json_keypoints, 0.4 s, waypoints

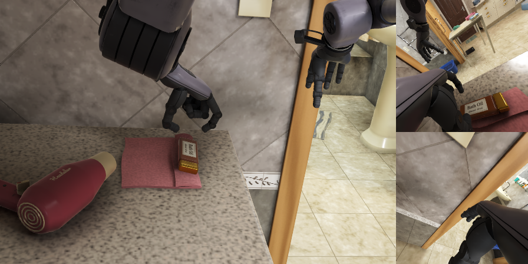R 620 57 106, 0 0 -100, 100 0 0, 96, tips 15 -12 123, 26 105 124, 5 106 125, -16 106 122, -40 102 103. L 433 312 64, 0 0 -100, -43 90 0, 28, tips 15 -17 113, 23 -76 114, 5 -43 73, -11 -40 65, -27 -38 59. Camera -462 206 506, 89 9 -44, 14 -99 8
{"right": {"points": [620.2, 56.9, 226.4, 562.2, 56.9, 106.3, 678.2, 56.9, 106.4], "thumb": [15.0, -12.0, 123.1], "index": [25.9, 105.4, 124.4], "middle": [5.0, 106.3, 125.3], "ring": [-16.1, 106.2, 121.7], "little": [-39.7, 102.0, 103.2]}, "left": {"points": [432.9, 312.9, 184.0, 423.0, 333.9, 63.9, 443.3, 290.9, 64.2], "thumb": [15.4, -17.0, 113.4], "index": [23.4, -76.0, 114.5], "middle": [5.0, -43.1, 72.9], "ring": [-11.4, -40.4, 64.9], "little": [-27.0, -37.6, 59.0]}}

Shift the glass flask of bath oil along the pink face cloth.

{"right": {"points": [620.2, 57.0, 226.3, 562.2, 57.4, 106.3, 678.2, 56.6, 106.3]}, "left": {"points": [423.5, 310.7, 168.6, 412.4, 334.9, 48.4, 435.6, 285.4, 48.7], "thumb": [15.4, -11.9, 112.9], "index": [24.1, -79.9, 113.8], "middle": [5.0, -43.6, 74.7], "ring": [-11.3, -40.4, 65.8], "little": [-27.1, -37.9, 58.5]}}
